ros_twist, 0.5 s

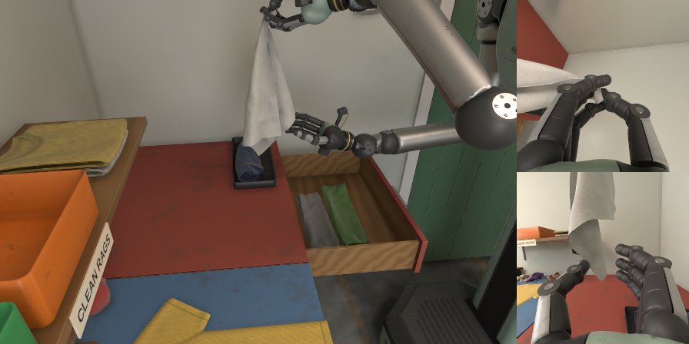R 632 -167 1029, 92 11 37, 12 -99 1, 39, tips 0 -29 145, 23 27 147, 0 27 147, -23 27 147. L 706 -129 1348, 81 -54 -24, 9 -30 95, 0, tips 0 0 140, 23 2 142, 0 -15 149, -23 1 143. Base. Camera 814 790 1511, -6 -84 -54, -100 9 -3

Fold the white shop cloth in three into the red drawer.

right_twist: {linear: {x: 0.034, y: 0.078, z: -0.017}, angular: {x: 0.04, y: -0.35, z: -0.01}}
right_gripper: {position: 0.035}
right_thumb: {thumb_x: 0.000, thumb_y: 0.003, thumb_z: 0.000}
right_index: {index_x: 0.000, index_y: -0.002, index_z: 0.000}
right_middle: {middle_x: 0.000, middle_y: -0.003, middle_z: 0.000}
right_ring: {ring_x: 0.000, ring_y: -0.002, ring_z: 0.000}
left_twist: {linear: {x: -0.001, y: -0.018, z: 0.037}, angular: {x: 0.00, y: 0.00, z: 0.00}}
left_gripper: {position: 0.000}
left_thumb: {thumb_x: 0.000, thumb_y: 0.000, thumb_z: 0.000}
left_index: {index_x: 0.000, index_y: 0.000, index_z: 0.000}
left_middle: {middle_x: 0.000, middle_y: 0.000, middle_z: 0.000}
left_ring: {ring_x: 0.000, ring_y: 0.000, ring_z: 0.000}
cmd_vel: {linear: {x: 0.000, y: 0.000}, angular: {z: 0.000}}
